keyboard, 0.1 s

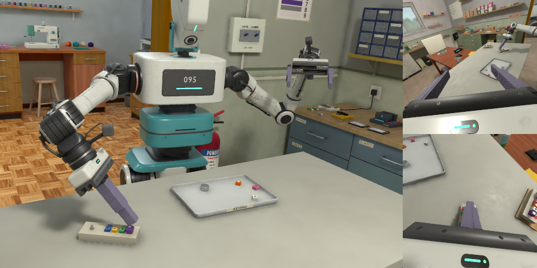R -129 461 773, 61 79 -2, -5 1 -100, 0. L 391 210 1318, -22 30 -93, -97 6 25, 128. Base. Camera 518, 2 30 95, 100 -7 0

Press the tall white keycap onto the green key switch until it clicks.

R> d1 r9 z26
